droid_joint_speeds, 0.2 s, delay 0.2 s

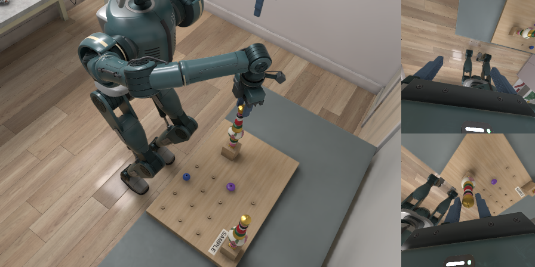R joints 123 17 -106 68 -58 97 -7, 516 -91 304, -1 1 -100, 82 -57 -1, 34. L joints 155 33 -120 79 -41 110 -139, 391 214 456, 0 0 -100, 0 -100 0, 110. Torso joints 351. Base. Camera 741 -745 1118, -28 50 -82, 82 57 7

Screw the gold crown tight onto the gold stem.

[-0.16, 0.01, 0.29, -0.03, -0.21, 0.16, -1.89, 0.69, 0.00, 0.00, 0.00, 0.00, 0.00, 0.00, 0.00, 0.00, 0.000, 0.000, 0.000, 0.00]
